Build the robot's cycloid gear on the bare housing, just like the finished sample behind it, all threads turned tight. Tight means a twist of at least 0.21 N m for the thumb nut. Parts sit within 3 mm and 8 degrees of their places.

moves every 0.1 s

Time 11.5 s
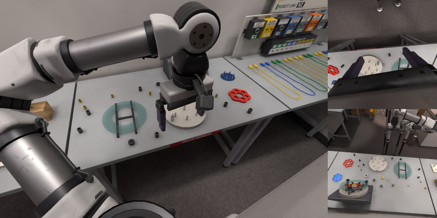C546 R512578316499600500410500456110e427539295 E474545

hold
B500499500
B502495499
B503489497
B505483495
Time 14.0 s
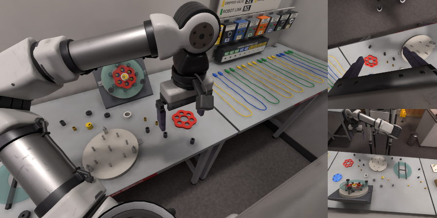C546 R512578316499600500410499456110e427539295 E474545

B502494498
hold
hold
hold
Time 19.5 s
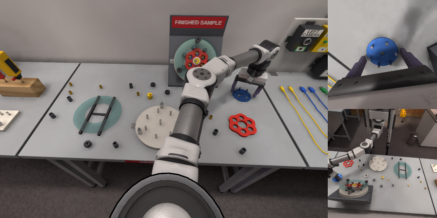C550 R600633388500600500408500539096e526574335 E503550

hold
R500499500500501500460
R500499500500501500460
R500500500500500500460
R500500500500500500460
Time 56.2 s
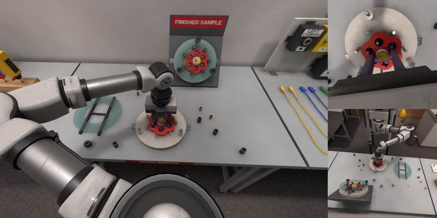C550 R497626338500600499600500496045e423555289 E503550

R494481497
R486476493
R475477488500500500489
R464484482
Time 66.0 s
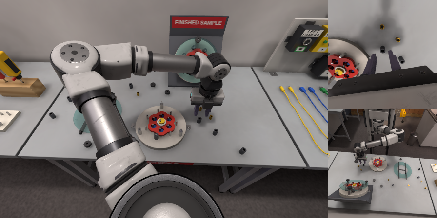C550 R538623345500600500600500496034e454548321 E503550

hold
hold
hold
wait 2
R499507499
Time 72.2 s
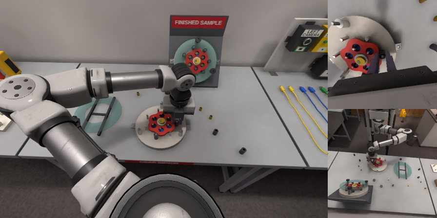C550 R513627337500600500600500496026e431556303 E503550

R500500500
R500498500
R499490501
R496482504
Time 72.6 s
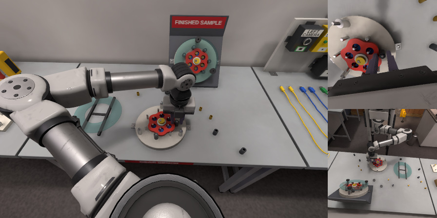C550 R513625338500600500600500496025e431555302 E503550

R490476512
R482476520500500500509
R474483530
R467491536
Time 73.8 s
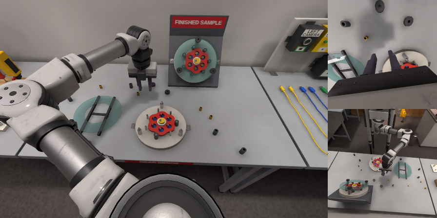C550 R476615377500600500600500496034e429558301 E503550

R465500540
R466501540
R467505538
R470510534
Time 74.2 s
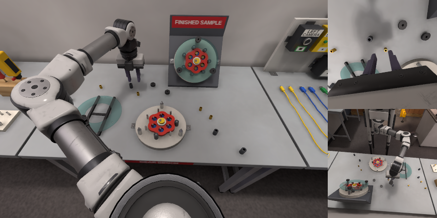C550 R462616393500600499600500496034e435560308 E503550

R478516525
R486519517
R493516509
R498510504
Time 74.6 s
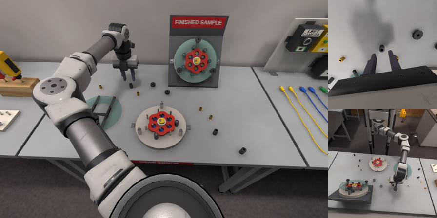C550 R455623401500600500600500496034e438565313 E503550

R501505500
hold
R500500500
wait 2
R500501500
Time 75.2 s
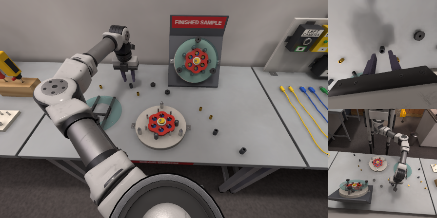C550 R455624401499600500600501496034e438565313 E503550

R500506501
R499512502
R499516502
R499515501
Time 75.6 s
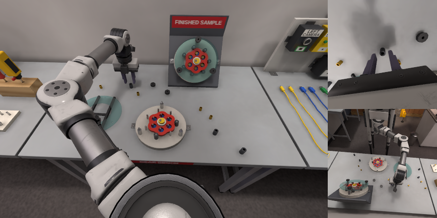C550 R455628402500600500600500496034e438567313 E503550

R500511500
R500506500
hold
R500501500
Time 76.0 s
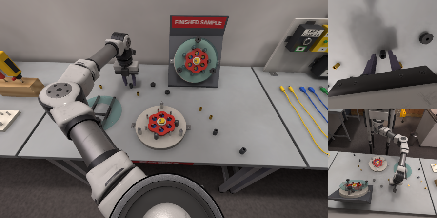C550 R455631402499600500600501496034e438569313 E503550

R500500500500500500466
hold
hold
hold
hold
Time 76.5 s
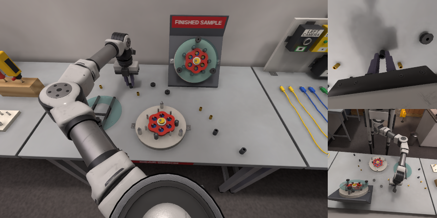C550 R455631402499600500600501496017e438569313 E503550

hold
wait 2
R500491500
R501480499
R502467497
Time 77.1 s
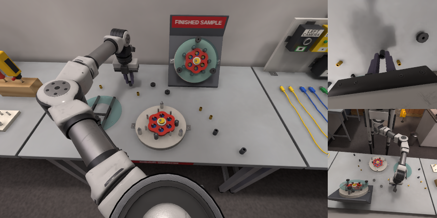C550 R455626401500600500600500496017e438567313 E503550

R506461492
R515462482
R525468470
R531481460
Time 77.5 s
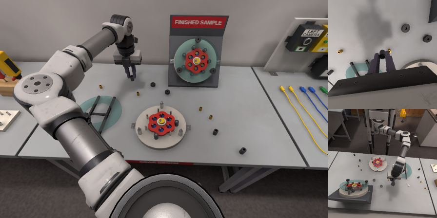C550 R462612393499600501600501496017e435558309 E503550

R535492456
R536499454499500499500
R537500454
R537500454
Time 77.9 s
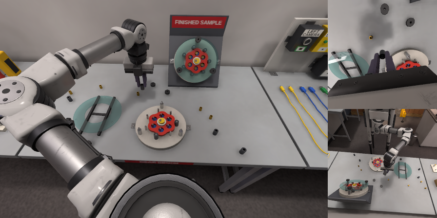C550 R477611374499600501600501496017e429555299 E503550

R536501455
R534504457e494499490
R531508461
R524514471
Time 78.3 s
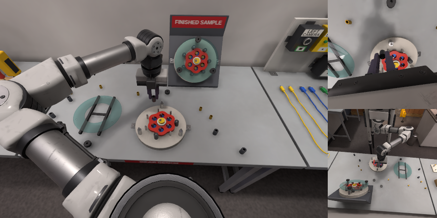C550 R490613358500600500600500496017e426553295 E503550

R516517481
R508516490
R504510496
R501505499
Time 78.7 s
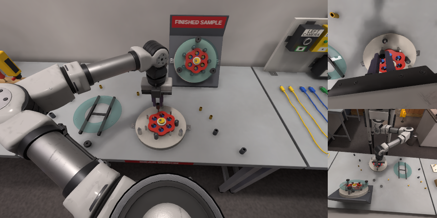C550 R493618354500600500600500496017e426555295 E503550

hold
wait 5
R500500501
R499501502
R499502502
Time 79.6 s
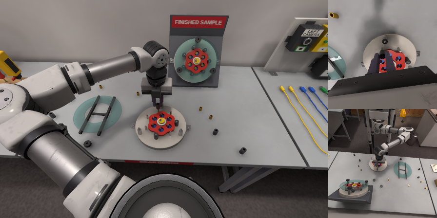C550 R493618354500600500600500496017e426555295 E503550

R500504501
R500506500
R500506499
R500506500
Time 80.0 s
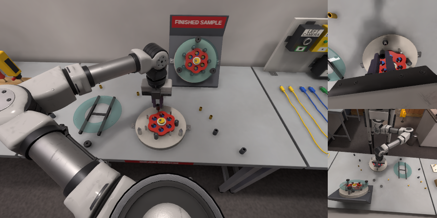C550 R493620355500600500600500496017e426556295 E503550

R500506500
R500506500
R500506500
R500506500
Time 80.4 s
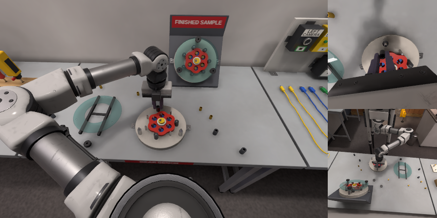C550 R493623354500600500600500496017e426557296 E503550

R500506500
R500506500
R500506500
R500505500
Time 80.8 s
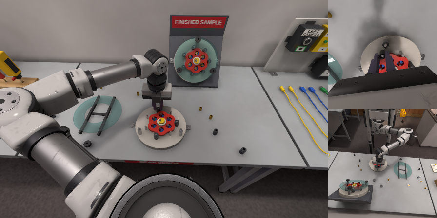C550 R493625354500600500600500496017e426558296 E503550

hold
hold
R500500501500500500510
R500500501500500500508
hold
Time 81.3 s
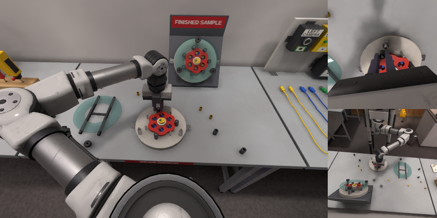C550 R493626355500600500600500496017e426559296 E503550

hold
R500500500
R501495499
R502486499
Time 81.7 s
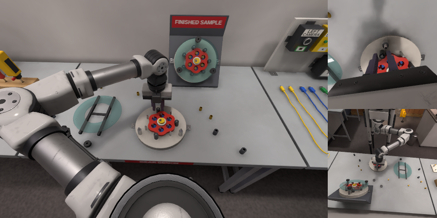C550 R493625354500600500600500496025e426559296 E503550

R509479496
R519475491500500500509
R532479486
R543487483
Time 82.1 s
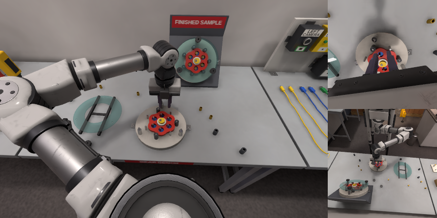C550 R503616351500600500600500496025e428553298 E503550

R549495480
R551499479
R550500479e527497529
R550500479
